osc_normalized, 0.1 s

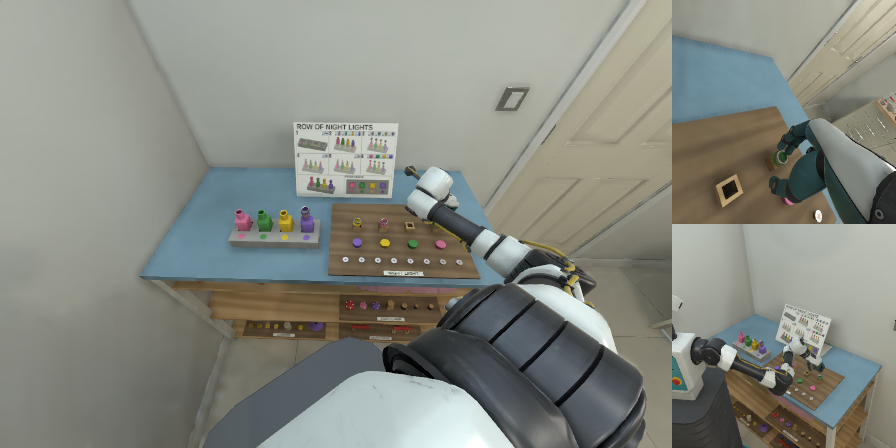R 343 -624 97, 0 1 -100, 3 -100 -1, 40, tips 15 19 124, 24 74 126, 6 75 126, -10 40 66, -22 39 59. Base. Head -32 49. Camera 57 -48 680, 56 -34 -76, -52 -85 0

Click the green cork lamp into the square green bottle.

[-0.022, -0.038, -0.035, 0.005, -0.002, -0.024, 0.17, 0.000, 0.000, 0.000, 0.000, 0.000, 0.000, 0.000, 0.000, 0.000, 0.000, 0.000, 0.000, 0.000, 0.000, 0.000, 0.000, 0.000, 0.000, 0.000, 0.000]
